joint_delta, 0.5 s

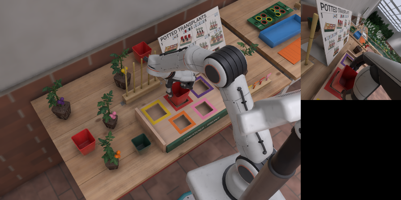R joints -15 35 102 -64 70 99, 610 12 919, -10 -3 -99, 24 -97 0, 76, tips 22 15 177, 34 111 178, 9 112 178, -15 60 80, -31 60 73. Torso joints 595. Base. Camera -188 483 2119, 54 -21 -82, -37 -93 0

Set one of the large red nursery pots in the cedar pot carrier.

R500546498491462551485t500508500i500496500m500496500r500501499l501500500
